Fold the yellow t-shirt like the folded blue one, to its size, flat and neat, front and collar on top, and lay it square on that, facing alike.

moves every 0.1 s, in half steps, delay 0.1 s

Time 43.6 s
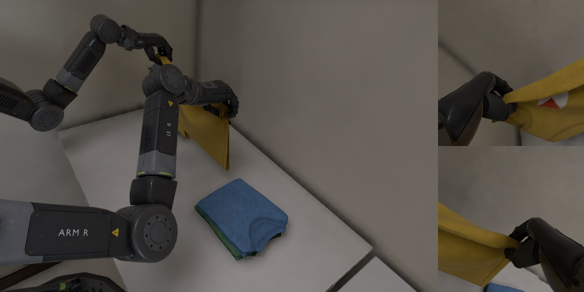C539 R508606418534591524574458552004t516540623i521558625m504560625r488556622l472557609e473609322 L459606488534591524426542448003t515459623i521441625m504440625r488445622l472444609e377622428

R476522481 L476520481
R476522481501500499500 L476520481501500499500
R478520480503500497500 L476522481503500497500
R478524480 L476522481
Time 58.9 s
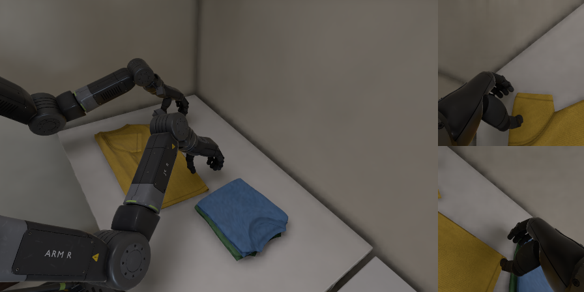C539 R498648408502600501582497558044t515518624i521576625m504577625r488577622l472579609e462621318 L469650476502600501418503443054t515487624i521418625m504418625r488418622l472416609e382621425

hold
hold
R500504497 L500500497
R499510499i500499500r500499500l500499500 L500506497t500501500
R497518497499500501500m500499500 L499514496
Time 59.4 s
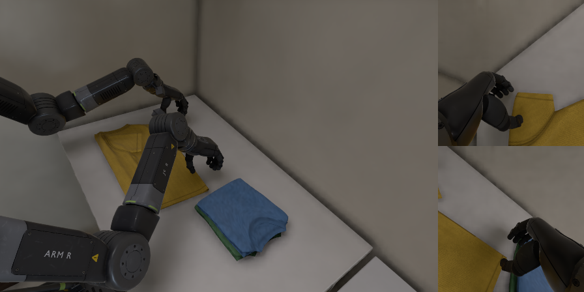C539 R498648408502600501582497558044t515518624i521576625m504577625r488577622l472579609e462621318 L469650476502600501418503443054t515487624i521418625m504418625r488418622l472416609e382622425

R497522497m500499500 L499518496i500499500r500499500
R499526499500500503500 L500520497
R499526499500500503500i500499500l500499500 L501522499t500501500m500499500l500499500
R499526499t500501500 L500522497
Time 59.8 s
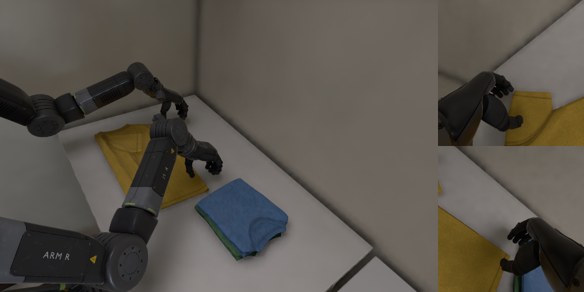C539 R497654408501600501582499558043t515518624i521576625m504576625r488576622l472578609e461622318 L469655476502600501418503443055t515488624i521418625m504418625r487417622l472416609e381622424

R497526497499500501500t500500501r500499500 L500520497t500501500r500499500
R497526497t500501500m500499500 L500520497
R499526499499500501500m500499500 L500522497t500501500i500499500
R499526499t500501500 L500522497
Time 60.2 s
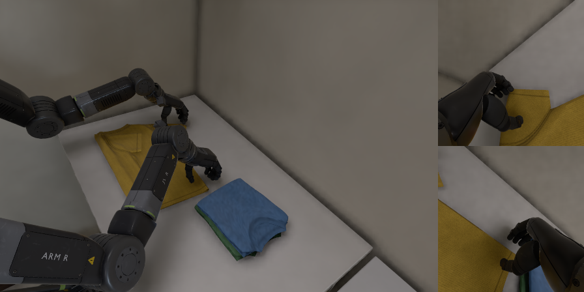C539 R497660408500600500582500558042t515518624i521575625m504575625r488576622l472578609e459623318 L469660476502600501418503443056t515489624i521418625m504417625r487417622l472415609e381623423

R499524499 L499522499
R499520499501500501500 L499516499
R499512499 L500510497
R500506497499500501500
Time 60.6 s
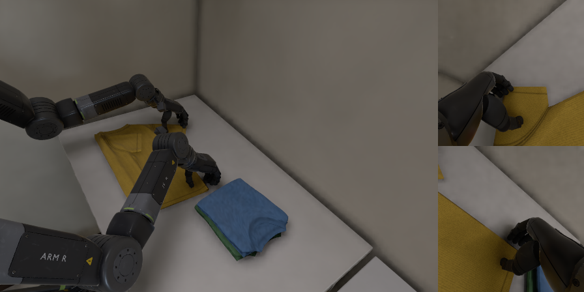C539 R497664409499600500582501558041t515519624i521575625m504575625r488576622l472578609e458624318 L469664476502600501418503443057t515489624i521417625m504417625r487417622l472415609e381624422

hold
R500504497
hold
Rt500501500r500497500l500497500 Lt501499500r500502500l501501500
R499504496t501505500i500497500m500499500r500494500l500494500 L499502496t501495500i500503500m500501500r500506500l501506500
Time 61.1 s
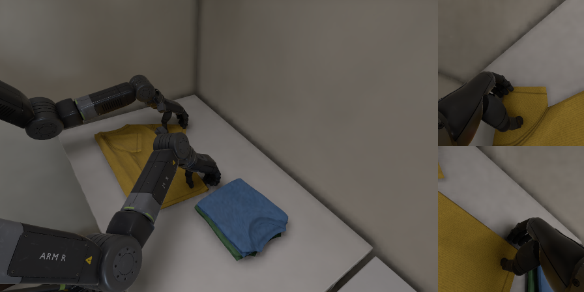C539 R497664409498600499582502558041t515519624i521575625m504575625r488575622l472577609e458623318 L470664476502600501418503443057t515490624i521417625m504417625r487417622l472415609e381623423

Rt501508499i500496500m500498500 L496502496t501490500i500505500m500503500
R499504496t501510498i500494499m500497499r500496500l501496500 Lt501489500i500505500l500504500
R499504496t501507499m500497500r500497500l501497500 L497502497t501490499i500505499m500504499r500503500l500503500
Rt500497501i499500500m500499500r500503500l500502500 L497502497t501491499i500505500m500505500r500504500l500504500
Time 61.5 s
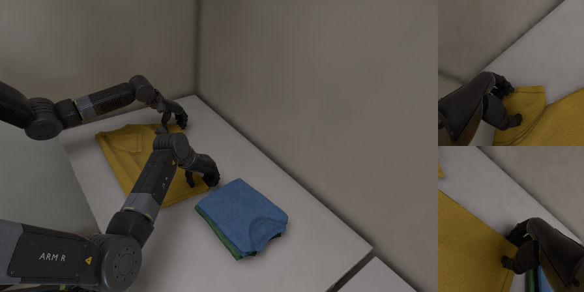C539 R496665408498600499582502558030t515526623i521570625m504572625r488569622l472571609e458624318 L469664476502600501418503443046t515482624i521422625m504420625r487422622l473421609e381624422

R499502496t499496502i500501501m500499501r500502500l500502500 Li500505500m500505500r500505500l500504500
Rt500500501i500500501r500497500l500498500 L497500497m500504500r500505500l500504500
R497504494t500506499i500496500m500498500l500495500 L496500496t500498500m500503500r500504500l500504500
Rt500508498i500494499m500497499r500495500l500495500 Lt500501500m500501500r500501500l500501500
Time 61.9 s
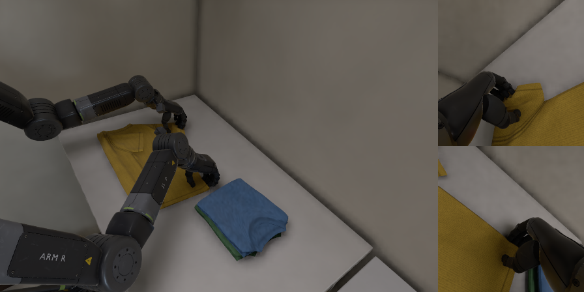C539 R496664408498600499582502558029t515526624i521570626m504571626r488568622l472570609e458624318 L469664475502600501418503443034t515475623i521427625m504426625r487428622l473426609e380624422

R497504494t500506499i500495499m500497499l500497500 L497500497t500503501m500501500r500498500l500499500
Rt500501500i500498500r500499500l500499500 L496500496t500505501r500497500l500497500
R499502493t500494501i500501500m500499500r500503500l500503500 Lt500503501i500501500m500502500r500499500l500499500
Rt500493502i500502501 L496500496t500498500m500501500r500505500l500504500
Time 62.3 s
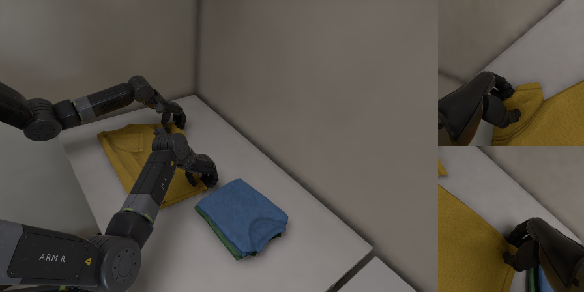C539 R496665408498600499582502558020t515532623i521566625m504568625r488565622l472567609e458624317 L468664475502600502418503443035t515477624i521427625m504427625r487427622l473425609e380625422

R497502494t500495501i500501500m500499500r500501500l500501500 L496502496t500493499i500504500m500501500
Rt500501500i500499500m500501500r500495500l500496500 L496502496t501491498i500505499m500502499l500504500
Rt500507499i500496499m500499500l500495500 L494500497i500505499r500502500l500502500
R497504494t501509498i500495499m500498500 Lt501495499m500503500r500502500l500502500
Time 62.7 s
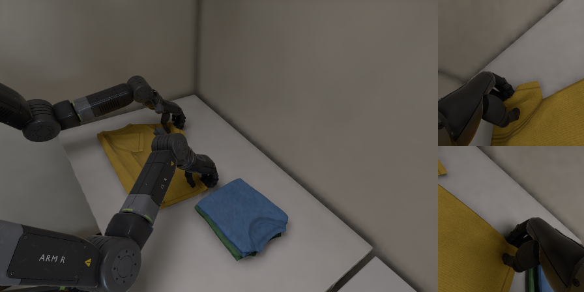C539 R496664408498600499582502558022t515530624i521566625m504568625r488564622l472567609e458624317 L468664475502600501418503443025t515470623i521432625m504429624r487432622l472430609e379625422

L497500497t500497500i500502500
R499502496i500497500m500498500r500499500l500499500 L497498497i500502500r500502500l500502500
R499502496t500503500i500498500r500499500l500498500 L496498496t500498500i500502500m500502500l500502500
Rt500502500i500498500m500499500r500498500 Lt500497500i500503500m500502500r500502500l500502500
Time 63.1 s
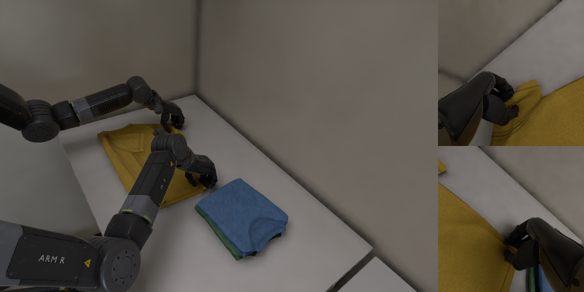C539 R496665408498600499582502558011t516537622i521562625m504565625r488562622l472564609e458624317 L467664474502600502418503443018t516466622i521434624m504431625r488434622l472432609e379625421

R497502494t500502500i500497500m500498500l500498500 L497500497m500502500r500502500l500502500
Rt500503500r500498500 L497500497t500497500i500502500m500502500r500502500l500502500
R497502494t500503499i500497499r500498500l500498500 L496500496i500502500m500503500r500503500l500503500
Rm500498499r500498500l500498500 Lt500497499i500502500
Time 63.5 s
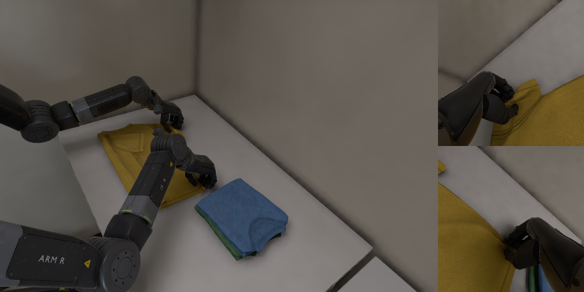C539 R495665408499600499582502558007t516540622i521560625m504563625r488560622l472562609e458625317 L467664474502600502418503443013t516463623i521437624m504434624r488437622l472435609e378626421

Rt499500500i500499500m500499500r500498500 Li500503500m500502500r500502500l500502500
Rt499498501 Lt500498500m500502500r500502500l500502500
Lt500498500
Rt500497501i500501500l501499500 Li500502500m500502500r500502500
Lt500498499i500502499l500502500
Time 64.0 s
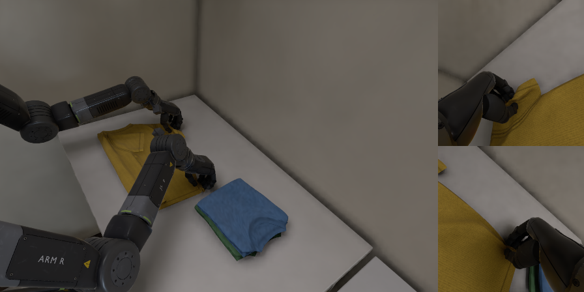C539 R495665407498600499582502558007t516539622i521559624m504562625r488558622l472559609e458625317 L467664474503600502418503443007t516461622i521440625m504437624r488441622l472438609e378626421

Rt500499500i500499500m500499500 Lt500497499i500503499m500502500r500502500
Rt500503500i500497500m500498500
Rt500504499
Ri500497499r500499500l500499500
Rt500504499i500496499m500498500r500498500
Rl500499500
hold
Rt500505499r500499500l500499500
Ri500496499
Rm500499500l500499500
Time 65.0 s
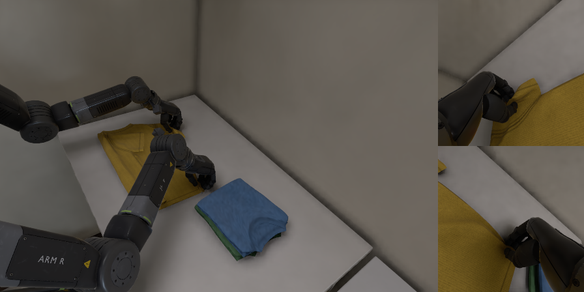C539 R495665407498600499582502558002t516541623i521558625m504559625r488555622l473557609e458625317 L466665474502600502418503443005t516460622i521441624m504439624r488442622l472440609e378626421

Rm500498499r500499499l500499500
Rt500505498i499495498l500499500
Rr500499500l500499500
Rm500499500 L500498497
R499500496i500495499 L500496497
R499498496501500499500 L497494497
R499494496 L497488497501500499500
R496492496501500499500 L496484496m500501500
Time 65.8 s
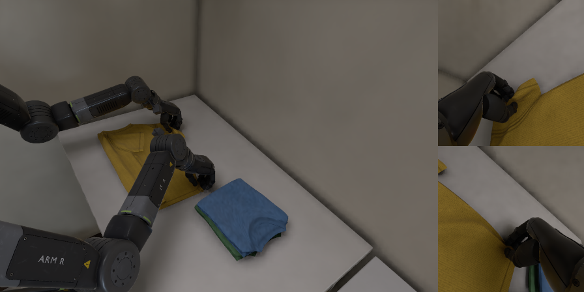C539 R495664407499600500582501558002t516541623i521558625m504558625r488554622l473556609e458625316 L466664474502600501418503443005t516459622i521441624m504439624r488442622l472440609e377626421

R496488496500500497500 L496482496
R497488497 L496484496501500499500l500501500
R497488497503500497500 L496484496i500502500
R499490496 L496486496501500499500t500498500
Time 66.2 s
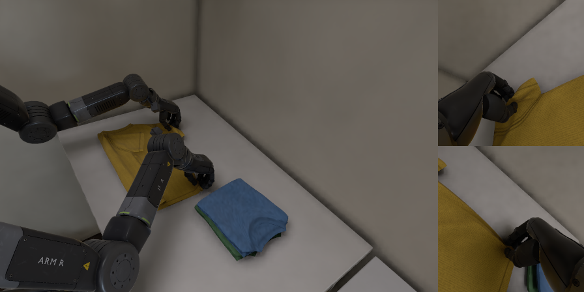C539 R495663407500600500582500558001t516541623i521557625m504558625r488554622l473556609e457625315 L466661473503600502418504443004t516459622i521441624m504440624r488442622l472440609e376626421

R499492496 L496486496r500501500
R500492497 L499490496t500497500m500501500
L500494497t500497499i500503499r500501500l501501500
L500496497t500497499r500501500
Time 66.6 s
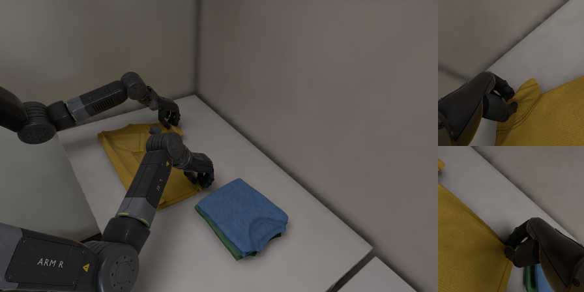C539 R494661407501600501582499558001t516541623i521557625m504558625r488554622l473556609e457625315 L465660473504600503418505443003t516459622i521441625m504440625r488443622l472441609e376626421

Lt500497499m500501500r500501500l500501500
hold
R499498499501500499500
Li499504499
R499498496 L499494499501500499500r500501500
